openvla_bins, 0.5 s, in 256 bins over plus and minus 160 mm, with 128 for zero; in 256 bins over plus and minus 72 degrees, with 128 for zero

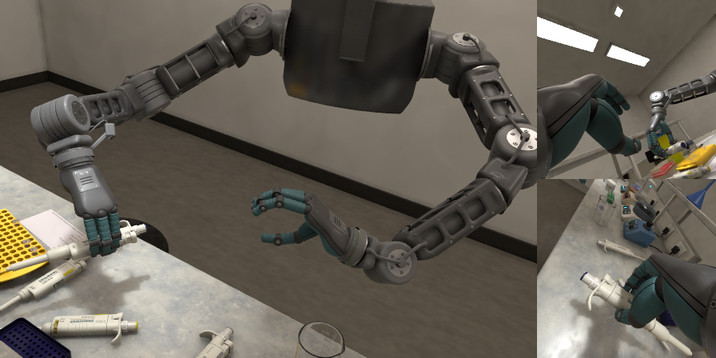R -292 109 856, -6 87 48, 61 42 -68, 28, tips 16 27 124, 20 70 125, 4 69 125, -13 68 122. L -7 70 810, -98 13 17, 20 87 45, 54, tips 15 -12 124, 21 -81 126, 4 -81 125, -12 -82 122. Base. Camera 650, 9 -87 -48

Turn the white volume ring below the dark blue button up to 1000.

189 121 117 129 162 135 35 127 128 128 129 129 128 128 128 128 128 128 128 122 129 129 128 128 128 143 128 128 128 128 128 128 128 128 128 128 128 128 128 128 128
